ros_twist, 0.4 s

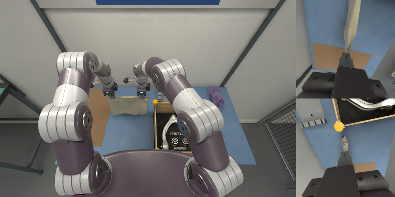R 509 37 236, -1 0 -100, -100 0 1, 2. L 506 221 238, 0 0 -100, -100 0 0, 3. Base. Head 0 56. Camera 16 1 949, 56 0 -83, 0 -100 0

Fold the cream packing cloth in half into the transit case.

right_twist: {linear: {x: -0.069, y: 0.000, z: 0.094}, angular: {x: 0.00, y: 0.00, z: 0.00}}
right_gripper: {position: 0.000}
left_twist: {linear: {x: -0.070, y: 0.000, z: 0.095}, angular: {x: 0.00, y: 0.00, z: 0.00}}
left_gripper: {position: 0.002}
cmd_vel: {linear: {x: 0.000, y: 0.000}, angular: {z: 0.000}}
head: {pan: 0.00, tilt: 0.00}
